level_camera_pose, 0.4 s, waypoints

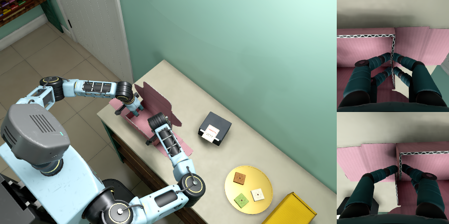R -11 1228 509, 11 99 13, -71 -1 70, 4, tips 19 3 123, 19 23 130, -19 51 131, -19 -51 131. L -157 1222 655, 13 98 13, -70 0 71, 0, tips 18 3 128, 19 -10 128, -19 -6 130, -19 7 130. Base. Camera 1270, 0 89 46, 100 -1 0
R497807377511599513429499570004t500500500i500500500m500500500r500500500 L461806414513598513430500571000t500500500i500500500m500500500r500500500 B500500500

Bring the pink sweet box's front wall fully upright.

R497797377509599514428496570004m500484500r500516500 L462808413512599512430500571000t500484490i500524485m500530479r500470480
